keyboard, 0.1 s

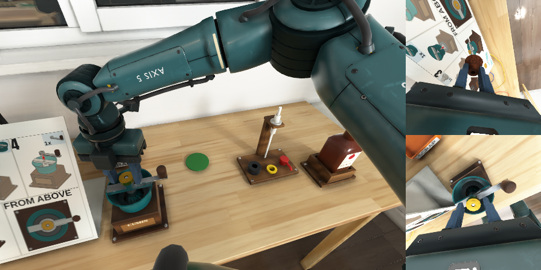R -169 344 255, 0 100 -1, 100 0 -4, 44. L -468 249 151, -22 97 10, -42 0 -91, 23. Base. Head -8 41. Camera 499, 0 66 75, 100 0 0

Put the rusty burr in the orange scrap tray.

R> d4 r8 z4 L> x23
